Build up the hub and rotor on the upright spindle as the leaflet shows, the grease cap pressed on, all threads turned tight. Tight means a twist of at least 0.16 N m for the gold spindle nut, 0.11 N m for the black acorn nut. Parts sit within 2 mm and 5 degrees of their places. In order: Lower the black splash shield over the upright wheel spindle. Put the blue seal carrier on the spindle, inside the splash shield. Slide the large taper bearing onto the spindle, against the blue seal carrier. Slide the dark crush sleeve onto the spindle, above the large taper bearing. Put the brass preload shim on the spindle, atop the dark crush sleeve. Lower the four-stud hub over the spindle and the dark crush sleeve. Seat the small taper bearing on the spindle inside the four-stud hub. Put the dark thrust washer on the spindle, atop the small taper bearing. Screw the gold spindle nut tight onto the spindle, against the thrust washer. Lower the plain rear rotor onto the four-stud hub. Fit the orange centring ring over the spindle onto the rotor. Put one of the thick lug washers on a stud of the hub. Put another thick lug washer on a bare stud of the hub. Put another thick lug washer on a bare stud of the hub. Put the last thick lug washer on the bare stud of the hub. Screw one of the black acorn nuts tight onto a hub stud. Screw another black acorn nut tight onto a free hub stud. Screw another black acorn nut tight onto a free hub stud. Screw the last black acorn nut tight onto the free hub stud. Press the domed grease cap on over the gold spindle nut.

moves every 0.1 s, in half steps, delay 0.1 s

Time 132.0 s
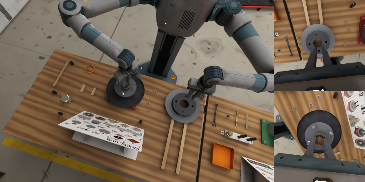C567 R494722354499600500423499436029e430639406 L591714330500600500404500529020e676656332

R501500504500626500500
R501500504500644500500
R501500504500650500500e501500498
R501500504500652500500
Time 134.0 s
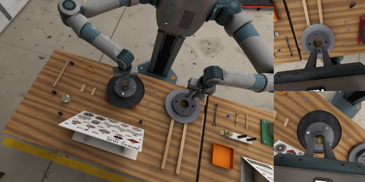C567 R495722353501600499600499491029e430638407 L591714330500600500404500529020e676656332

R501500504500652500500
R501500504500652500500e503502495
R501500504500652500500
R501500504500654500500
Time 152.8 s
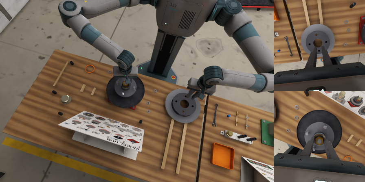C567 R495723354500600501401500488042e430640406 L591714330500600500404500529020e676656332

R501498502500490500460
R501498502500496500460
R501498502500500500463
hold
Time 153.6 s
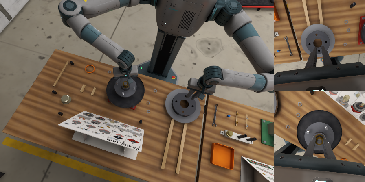C567 R495723354500600501400500499029e430639406 L591714330500600500404500529020e676656332

R501498504500640500500e501504498
R501498504500646500500
R501498504500648500500e503496497
R501498504500650500500
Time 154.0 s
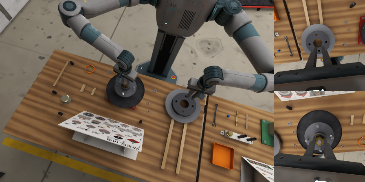C567 R495723354500600501427500568029e430639406 L591714330500600500404500529020e676655332

R501498504500650500500
R501498504500650500500
R501498504500650500500e501504498
R501498504500650500500
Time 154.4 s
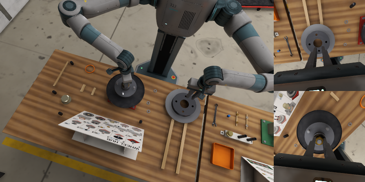C567 R495723354501600500498500600029e430639407 L591714330500600500404500529020e676656332

R501498504500650500500e501500498
R501498504500650500500
R501498504500650500500e503496497
R501498504500650500500
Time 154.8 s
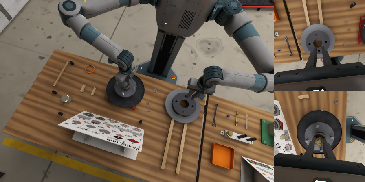C567 R495723353501600500571500570029e430639407 L591714330500600500404500529020e676655332

R501498504500650500500
R501498504500650500500
R501498504500650500500e501498498
R501498504500650500500
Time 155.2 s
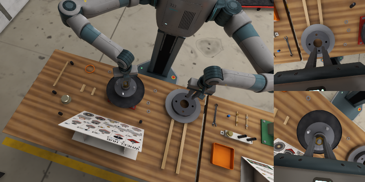C567 R495723353500600499600500507029e430639407 L591714330500600500404500529020e676656332

R501498504500650500500
R501498504500650500500
R501498504500648500500e503502495
R501498504500648500500
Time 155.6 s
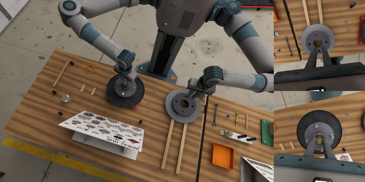C567 R494723353500600499574500433029e430639407 L591714330500600500404500529020e676656332

R501498504500650500500
R501498504500650500500e503502495
R501498504500642500500
R501498504500604500500
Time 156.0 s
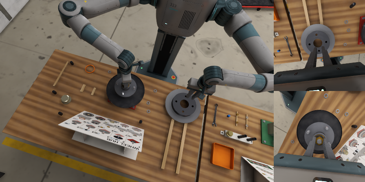C567 R494723354499600500494500400029e430639406 L591714330500600500404500529020e676655332

R501498504500562500500
hold
hold
hold
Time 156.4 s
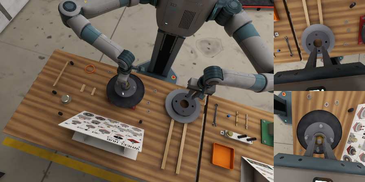C567 R494723354499600500468500405029e430640406 L591714330500600500404500529020e676655332

hold
R501498502500500500513
hold
R501498502
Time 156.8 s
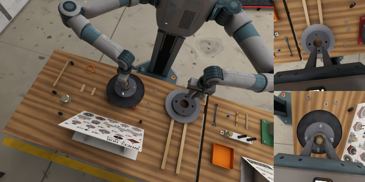C567 R494723354499600500467500406042e430640406 L591714330500600500404500529020e676655332

hold
R501498502500492500500
R501498502500452500500e503494497
R501498502500408500500
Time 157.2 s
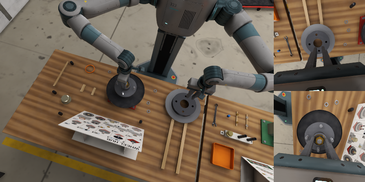C567 R494723354499600500469500405042e430640406 L591714330500600500404500529020e676655332

R501498502500372500500
R501498502500354500500
R501498502500348500500e498502501
R501498502499346498500
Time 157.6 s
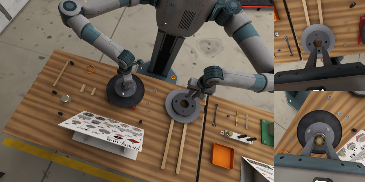C567 R494723354500600500543500410042e430640406 L591713330500600500404500529020e676656332

R501498502499346498500e500498500
R501500502500344500500
R501498502498344501500
R501498502498344501500e503498497
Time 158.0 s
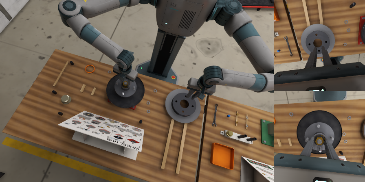C567 R494723354500600500592500462042e430639407 L591714330500600500404500529020e676655332

R501498502500344500500
R501498502500344500500
R501498502500344500500
R501498504500344500500e501502498
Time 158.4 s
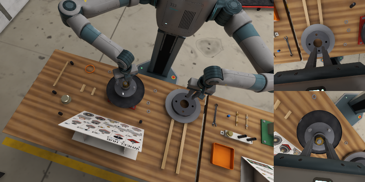C567 R495723354500600500590500543042e430639407 L591714330500600500404500529020e676656332

R501498504500344500500
R501498504500344500500
R501498502500344500500e505496494
R501498502500346500500
